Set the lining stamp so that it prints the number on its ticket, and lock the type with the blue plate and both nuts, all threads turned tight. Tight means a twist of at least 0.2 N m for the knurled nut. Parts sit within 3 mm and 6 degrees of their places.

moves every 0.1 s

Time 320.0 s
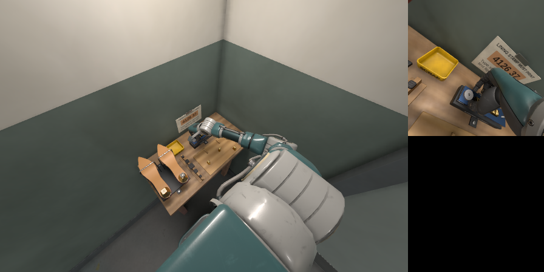C555 R483680370500600500432500574015t514522625i516560624m506544574r490541566l479539559e567611307 E458555

R488499495i499507501
R490499492i499508501
R488499492t505505499i499506501
R486499493t508507499
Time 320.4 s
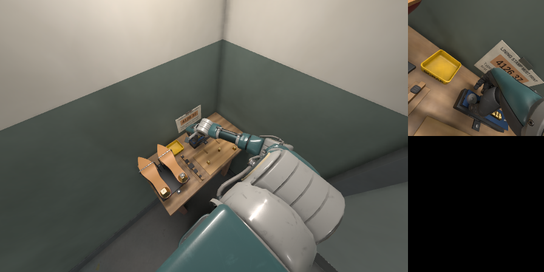C555 R479680368501600500432501573025t509516625i515569625m506544574r490541566l479539559e564613307 E458555

R492499487t509510499
R507499476t508513498
R519500477t504511498
R518499491t499500500
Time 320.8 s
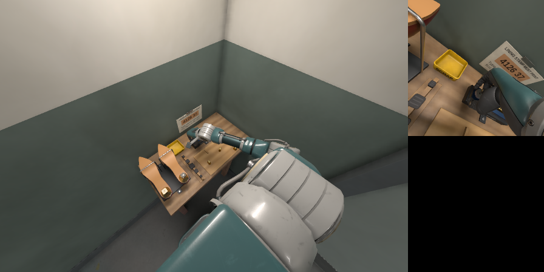C555 R483680361500600500432500574013t519529623i515570625m506544574r490541566l479539559e569613303 E458555

R512499505t497497501
R509500510t497496501
R511500511i499496500
R513500508i499493499
